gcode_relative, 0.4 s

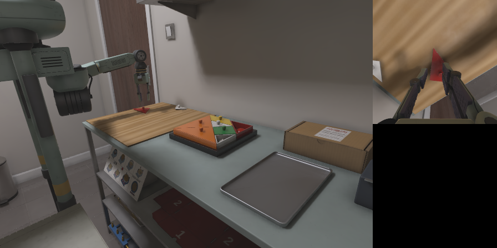R 685 296 97, -1 -1 -100, -79 62 0, 34. Base. Camera 29 -857 369, 61 72 -33, 75 -66 -6

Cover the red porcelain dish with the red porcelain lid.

G91 G1 X4.5 Y32.5 Z-18.8
